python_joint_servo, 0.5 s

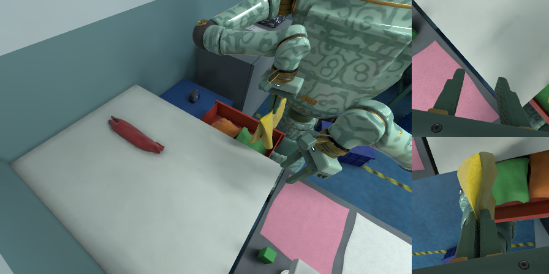R joints 75 32 -73 128 120 -121 131, 346 -77 974, 0 12 -99, 4 -99 -12, 3. L joints 57 22 -52 104 85 -114 44, 516 57 944, 29 -26 -92, -78 -62 -8, 40. Torso joints 330. Base. Camera 854 4 1405, -50 -34 -79, -61 79 4
right.servo_j([1.315, 0.559, -1.279, 2.239, 2.087, -2.115, 2.290])
right.gripper.move(0.003)
left.servo_j([0.991, 0.376, -0.901, 1.810, 1.482, -1.986, 0.775])
left.gripper.move(0.040)
torso.move(0.330)
base.move(0.000, 0.000, 0.000)

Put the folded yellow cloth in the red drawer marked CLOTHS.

right.servo_j([1.214, 0.384, -1.316, 2.253, 1.903, -2.047, 2.399])
left.servo_j([0.991, 0.376, -0.900, 1.810, 1.482, -1.985, 0.774])
